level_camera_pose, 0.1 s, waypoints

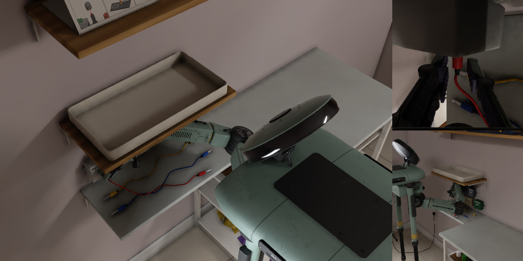R -327 1330 1080, -60 77 -24, 58 62 53, 25. Base. Camera 1412, 0 71 70, 100 0 0
R418832520440577476558562553025 B500500500

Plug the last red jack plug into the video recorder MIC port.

R423830518440576477558562553025
